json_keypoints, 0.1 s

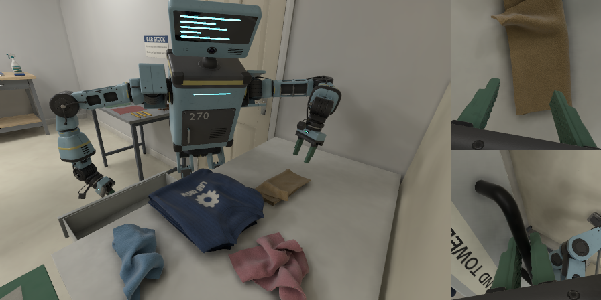R 177 -445 694, 46 65 -60, -55 -32 -77, 12. L 443 306 966, -1 -20 -98, -100 -3 1, 60. Base. Camera 1076 -266 1353, -85 31 -43, 33 94 4
{"right": {"points": [121.5, -523.3, 766.1, 185.4, -439.9, 706.1, 167.8, -450.2, 681.5]}, "left": {"points": [443.8, 329.9, 1084.0, 402.8, 304.6, 967.0, 483.1, 307.1, 965.9]}, "base": [0.0, 0.0, 0.000]}

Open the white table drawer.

{"right": {"points": [106.1, -532.1, 765.5, 166.2, -450.5, 700.5, 155.1, -457.0, 685.2]}, "left": {"points": [443.6, 329.7, 1084.2, 402.6, 304.4, 967.1, 483.0, 306.9, 966.1]}, "base": [0.0, -0.1, 0.000]}
